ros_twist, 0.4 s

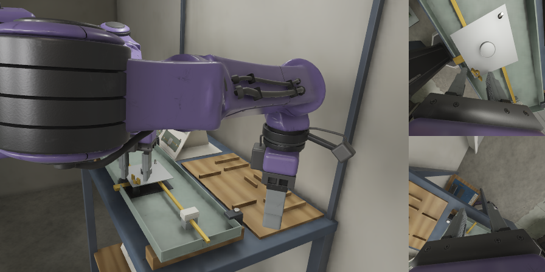R 438 -434 172, 0 0 -100, -71 -71 0, 49. L 313 -74 96, 0 0 -100, 81 -59 0, 45. Base. Camera 93 -778 483, 47 80 -36, 87 -49 5

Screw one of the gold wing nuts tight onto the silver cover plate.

right_twist: {linear: {x: 0.000, y: 0.000, z: 0.000}, angular: {x: 0.00, y: 0.00, z: 0.00}}
right_gripper: {position: 0.049}
left_twist: {linear: {x: 0.000, y: -0.001, z: 0.000}, angular: {x: 0.00, y: 0.00, z: 0.00}}
left_gripper: {position: 0.005}
cmd_vel: {linear: {x: 0.000, y: 0.000}, angular: {z: 0.000}}
